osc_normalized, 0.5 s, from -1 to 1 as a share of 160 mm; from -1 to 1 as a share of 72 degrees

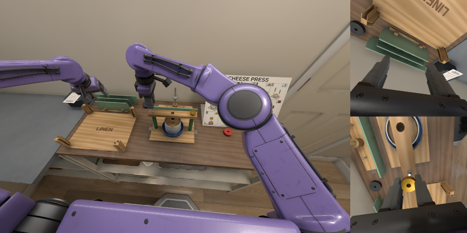R 508 149 218, 0 0 -100, -100 0 0, 27. L 553 432 210, 40 14 -91, -35 94 0, 74. Base. Camera 126 7 603, 63 5 -78, 8 -100 0

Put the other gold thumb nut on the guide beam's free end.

[0.001, -0.007, -0.173, 0.000, 0.000, 0.000, 0.61, 0.000, 0.000, 0.000, 0.000, 0.000, 0.000, -0.57, 0.000, 0.000, 0.000]
